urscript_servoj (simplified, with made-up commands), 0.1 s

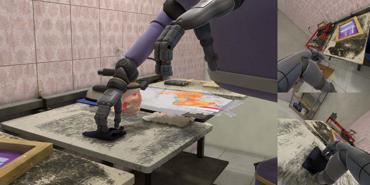R joints -1 63 -40 82 125 -16 -78, 342 -425 30, 9 6 -99, 83 55 11, 56, tips 17 5 106, 26 76 107, 7 76 107. L joints 43 10 -75 120 8 -111 78, 348 -10 252, 0 0 -100, -100 0 0, 83, tips 17 11 104, 26 -92 107, 7 -92 107. Torso joints 484. Camera 640 399 299, -43 -89 -19, -90 43 0
right: servoj([-0.0127, 1.0982, -0.7031, 1.4324, 2.1794, -0.2711, -1.3686])
right: rq_move(83)
right: set_thumb([0.017, 0.005, 0.106])
right: set_index([0.026, 0.076, 0.107])
right: set_middle([0.007, 0.076, 0.107])
left: servoj([0.7587, 0.1704, -1.3081, 2.0859, 0.1334, -1.9408, 1.3585])
left: rq_move(0)
left: set_thumb([0.017, 0.011, 0.104])
left: set_index([0.026, -0.092, 0.107])
left: set_middle([0.007, -0.092, 0.107])
set_torso([0.484])

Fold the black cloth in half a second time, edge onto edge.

right: servoj([0.0979, 1.1710, -0.8805, 1.4645, 2.0849, -0.2344, -1.1877])
right: rq_move(82)
right: set_thumb([0.017, 0.004, 0.106])
